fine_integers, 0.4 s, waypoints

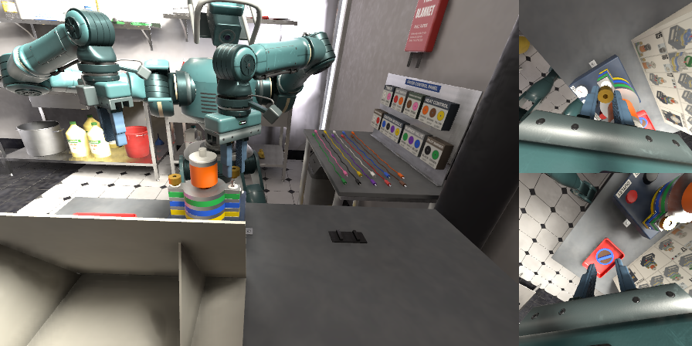R 371 -302 1060, 0 0 -100, 77 63 0, 34. L 494 -62 1018, 0 -1 -100, 48 -88 1, 26. Base. Camera 968 -167 1253, -84 29 -45, 30 95 5
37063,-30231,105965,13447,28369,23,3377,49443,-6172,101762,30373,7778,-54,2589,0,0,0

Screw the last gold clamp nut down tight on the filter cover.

37063,-30238,105975,13495,28342,21,3377,49491,-6249,100908,30367,7797,-48,36,-1,-25,-7
